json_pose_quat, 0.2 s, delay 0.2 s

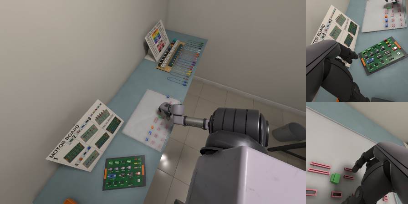R 285 -452 72, 0 -1 -100, 93 -36 0, 44, tips 15 -1 125, 23 71 126, 5 43 74, -11 40 66, -27 38 59. L 346 280 370, -23 8 -97, -55 81 20, 96, tips 15 12 123, 26 -105 124, 5 -106 125, -16 -106 122, -40 -102 103. Base. Head -64 60. Camera 189 -60 936, 22 -45 -87, -90 -44 0
{"right": {"position": [0.285, -0.452, 0.072], "rotation": [0.002, 0.824, 0.566, -0.003], "gripper": 0.044, "thumb": [0.015, -0.001, 0.125], "index": [0.023, 0.071, 0.126], "middle": [0.005, 0.043, 0.074], "ring": [-0.011, 0.040, 0.066], "little": [-0.027, 0.038, 0.059]}, "left": {"position": [0.346, 0.280, 0.370], "rotation": [0.100, 0.297, -0.947, -0.074], "gripper": 0.096, "thumb": [0.015, 0.012, 0.123], "index": [0.026, -0.105, 0.124], "middle": [0.005, -0.106, 0.125], "ring": [-0.016, -0.106, 0.122], "little": [-0.040, -0.102, 0.103]}, "base": [0.000, 0.000, 0.000], "head": [-1.118, 1.049]}

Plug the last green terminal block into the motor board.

{"right": {"position": [0.301, -0.437, 0.072], "rotation": [-0.001, 0.791, 0.611, -0.002], "gripper": 0.028, "thumb": [0.015, 0.016, 0.124]}, "left": {"rotation": [0.100, 0.297, -0.947, -0.073]}}
